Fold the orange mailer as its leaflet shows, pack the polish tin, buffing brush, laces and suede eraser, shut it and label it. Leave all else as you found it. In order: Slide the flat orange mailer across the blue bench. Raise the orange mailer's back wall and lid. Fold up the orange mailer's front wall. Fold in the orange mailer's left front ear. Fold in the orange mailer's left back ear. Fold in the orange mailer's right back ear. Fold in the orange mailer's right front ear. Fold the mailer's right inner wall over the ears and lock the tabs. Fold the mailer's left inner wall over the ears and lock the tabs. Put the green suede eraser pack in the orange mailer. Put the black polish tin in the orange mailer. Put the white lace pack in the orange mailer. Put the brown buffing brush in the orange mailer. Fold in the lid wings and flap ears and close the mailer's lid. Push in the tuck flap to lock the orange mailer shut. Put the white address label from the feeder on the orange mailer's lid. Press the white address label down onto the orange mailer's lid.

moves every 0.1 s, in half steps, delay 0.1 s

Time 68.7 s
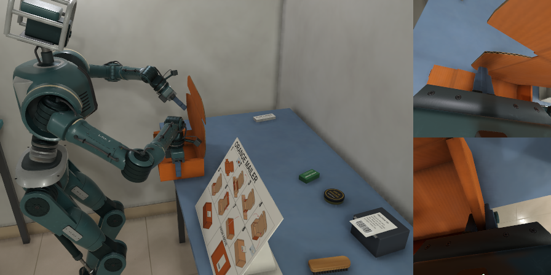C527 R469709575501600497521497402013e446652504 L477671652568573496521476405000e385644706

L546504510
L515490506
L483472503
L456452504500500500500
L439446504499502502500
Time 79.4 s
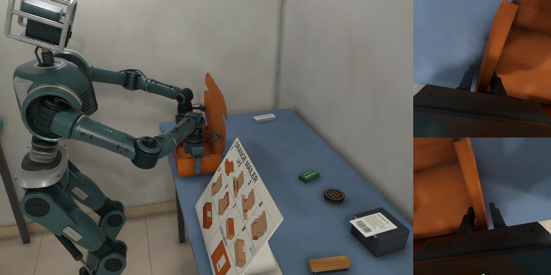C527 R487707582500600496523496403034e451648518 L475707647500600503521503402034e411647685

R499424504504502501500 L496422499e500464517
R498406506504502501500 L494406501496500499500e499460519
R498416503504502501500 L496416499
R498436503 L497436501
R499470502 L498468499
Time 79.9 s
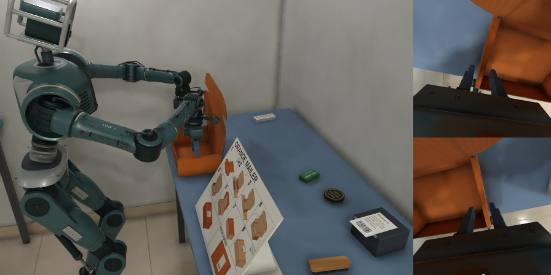C527 R486687583500600500522500402034e454640516 L474686647500600500521500402034e412638689

R502490501
R500500500
L500500500498500499500
hold
hold
hold
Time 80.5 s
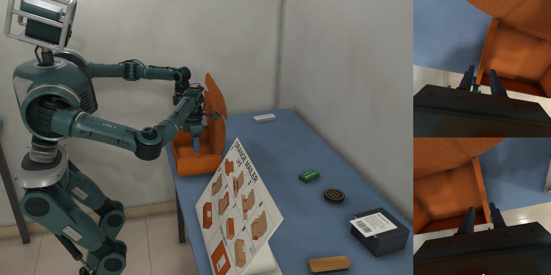C527 R487686584500600500522500402034e454639516 L474685647500600500521500402034e412637690

hold
R498500499
hold
R499500497
hold
hold
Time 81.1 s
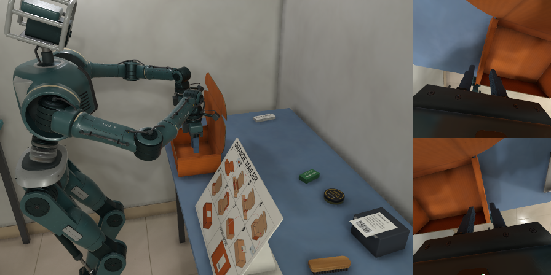C527 R486686583500600500522500402034e454640516 L474685647500600500521500402034e412637690

hold
R480484494 L507496522504498491532
R456466487 L517496550506496480500
R431442477e498480457 L526502583509494470500
R414428473e502446448 L531512604510492461500
R405420469e503420446 L532520616512490457500
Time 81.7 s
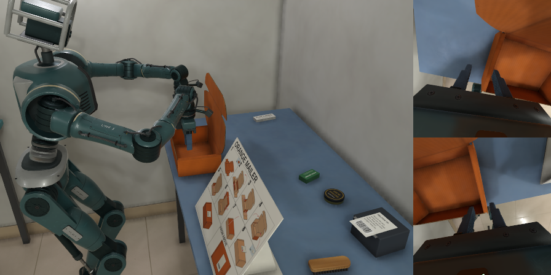C527 R476677580501600500522500402034e454634508 L478685660517598505525501403056e403637698

R401420468e498418453 L528526619513492460500
R402422467e493418457 L526530615512492462500
R402422467e490426464 L524528611510494464500
R399420467e488426472 L519522593508494471500
R405424469e486432481 L514512565506496480500
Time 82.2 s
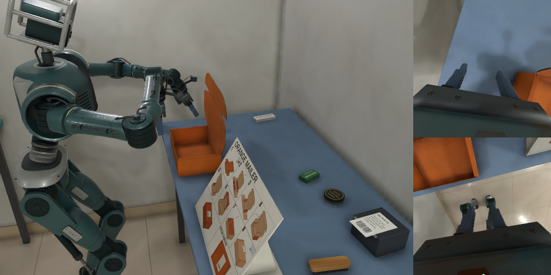C527 R450656572501600500521500402034e452613497 L485692690549586516532500405066e387639707

R422440473 L506508533505498489500
R443456480
R470474491
R489490498 L500500500
hold
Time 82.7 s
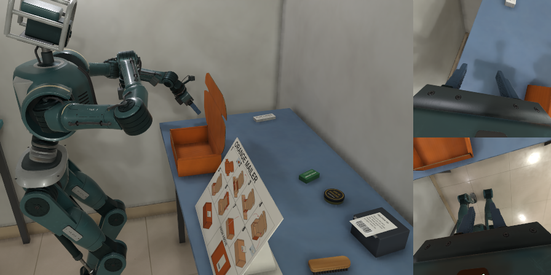C527 R435643567501600500521500402034e450606495 L486693696554582519533500406066e385640707

R500500500499500502500
R500500500 B501500500
B507500500
B519501500
B533503501
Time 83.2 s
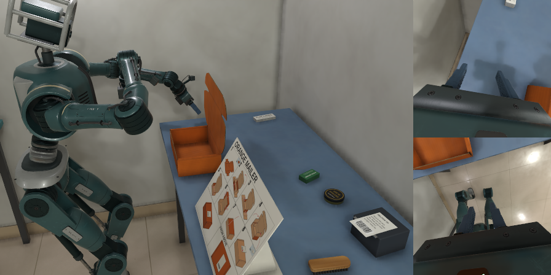C527 R436643567500600500521500402034e453606496 L488692697554582519533500406066e388640708

B545504501
B555505501
B561505501
B563506501
B561506501
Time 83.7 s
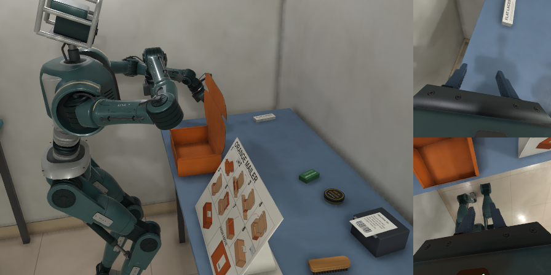C527 R463643575500600500522500402034e481606505 L514693705554582519533500406066e415640717

L500500500 B557505501
B550504501
B541503500
B528502500
B514501500
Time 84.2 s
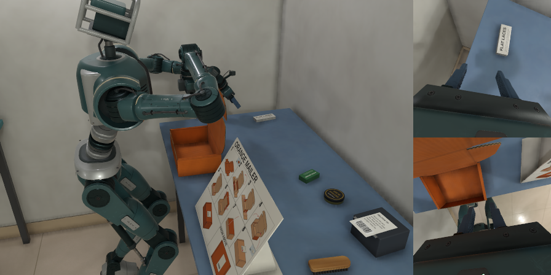C527 R488644583500600500522500402034e503606512 L538693713554582519533500406066e436640724

hold
hold
hold
hold
hold
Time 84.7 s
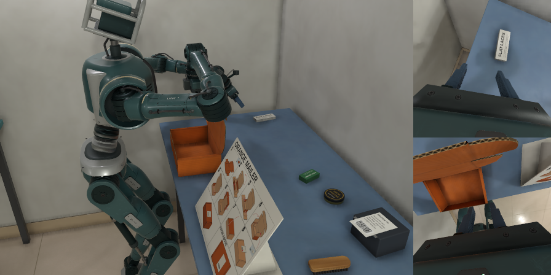C527 R490643584500600500522500402034e506606513 L541693714554582519533500406066e440640725

hold
L503500499
L519502496
L539504493
L567506488
